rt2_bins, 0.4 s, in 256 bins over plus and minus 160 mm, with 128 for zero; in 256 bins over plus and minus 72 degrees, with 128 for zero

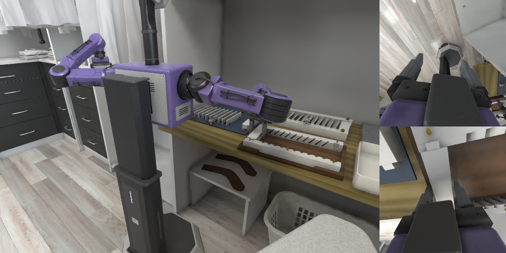R 371 -402 50, 0 0 -100, -2 -100 0, 55. L 147 536 290, 0 0 -100, 77 -64 0, 94. Base. Camera -644 -688 528, 75 53 -40, 57 -82 -2

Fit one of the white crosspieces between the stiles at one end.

0 126 128 138 127 128 132 106 128 128 128 128 128 128 0 128 128 128
